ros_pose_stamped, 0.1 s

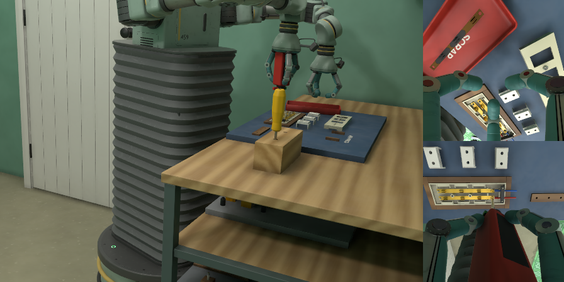R 423 102 961, 0 -5 -100, -19 -98 5, 37, tips 0 -23 144, 25 12 146, -26 12 146. L 448 312 887, 0 0 -100, 95 32 0, 34, tips 0 25 132, 21 -13 132, -21 -12 133. Base. Camera 1322 -1196 1180, -65 71 -27, 72 69 6
right_pose: {position: {x: 0.4233, y: 0.1020, z: 0.9605}, orientation: {x: 0.995, y: -0.097, z: 0.002, w: 0.023}}
right_gripper: {position: 0.0367}
right_thumb: {thumb_x: 0.0000, thumb_y: -0.0226, thumb_z: 0.1444}
right_index: {index_x: 0.0248, index_y: 0.0120, index_z: 0.1458}
right_middle: {middle_x: -0.0265, middle_y: 0.0115, middle_z: 0.1461}
left_pose: {position: {x: 0.4478, y: 0.3123, z: 0.8875}, orientation: {x: 0.582, y: 0.813, z: -0.001, w: 0.000}}
left_gripper: {position: 0.0338}
left_thumb: {thumb_x: 0.0000, thumb_y: 0.0255, thumb_z: 0.1325}
left_index: {index_x: 0.0212, index_y: -0.0126, index_z: 0.1324}
left_middle: {middle_x: -0.0214, middle_y: -0.0121, middle_z: 0.1326}
base: {forward: 0.0000, left: 0.0000, turn_left: 0.000}

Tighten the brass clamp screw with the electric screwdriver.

right_pose: {position: {x: 0.4228, y: 0.1005, z: 0.9524}, orientation: {x: 0.995, y: -0.097, z: -0.001, w: 0.026}}
right_gripper: {position: 0.0222}
right_thumb: {thumb_x: 0.0000, thumb_y: 0.0016, thumb_z: 0.1314}
right_index: {index_x: -0.0104, index_y: -0.0065, index_z: 0.1228}
right_middle: {middle_x: 0.0117, middle_y: -0.0072, middle_z: 0.1211}
left_pose: {position: {x: 0.4483, y: 0.3124, z: 0.8872}, orientation: {x: 0.582, y: 0.813, z: -0.002, w: 0.000}}
left_gripper: {position: 0.0339}
left_thumb: {thumb_x: 0.0000, thumb_y: 0.0248, thumb_z: 0.1330}
left_index: {index_x: 0.0213, index_y: -0.0130, index_z: 0.1323}
left_middle: {middle_x: -0.0218, middle_y: -0.0118, middle_z: 0.1323}
